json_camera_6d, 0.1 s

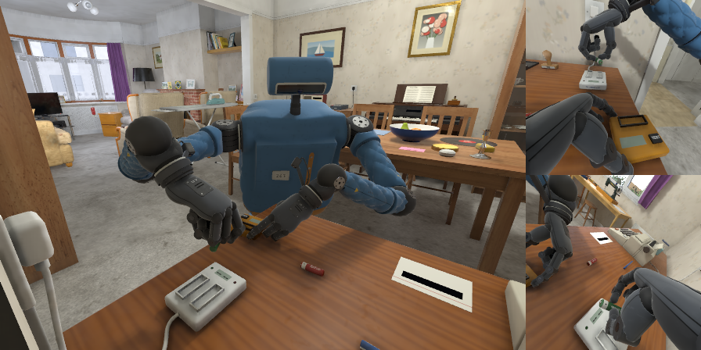R -85 126 465, 1 94 35, 92 12 -36, 0, tips 17 35 108, 25 58 109, 6 44 65, -14 43 57. L -2 142 653, -58 57 58, 47 -35 81, 53, tips 16 3 124, 27 -88 125, 6 -45 64, -14 -43 56. Camera 1108, -1 -94 -33
{"right": {"position": [-0.085, 0.126, 0.465], "rotation": [0.384, -0.324, 0.864, 0.923, 0.124, -0.364], "gripper": 0.000, "thumb": [0.017, 0.035, 0.108], "index": [0.025, 0.058, 0.109], "middle": [0.006, 0.044, 0.065], "ring": [-0.014, 0.043, 0.057]}, "left": {"position": [-0.002, 0.142, 0.653], "rotation": [-0.664, -0.745, 0.067, 0.470, -0.347, 0.812], "gripper": 0.053, "thumb": [0.016, 0.003, 0.124], "index": [0.027, -0.088, 0.125], "middle": [0.006, -0.045, 0.064], "ring": [-0.014, -0.043, 0.056]}}

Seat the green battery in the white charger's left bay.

{"right": {"position": [-0.093, 0.149, 0.429], "rotation": [0.610, -0.272, 0.744, 0.792, 0.203, -0.575], "gripper": 0.000, "thumb": [0.019, 0.039, 0.106], "index": [0.025, 0.054, 0.108], "middle": [0.006, 0.044, 0.065], "ring": [-0.013, 0.043, 0.057]}, "left": {"position": [-0.002, 0.142, 0.653], "rotation": [-0.664, -0.745, 0.066, 0.470, -0.347, 0.812], "gripper": 0.038, "thumb": [0.017, -0.012, 0.126], "index": [0.026, -0.074, 0.125], "middle": [0.006, -0.045, 0.064], "ring": [-0.013, -0.043, 0.056]}}
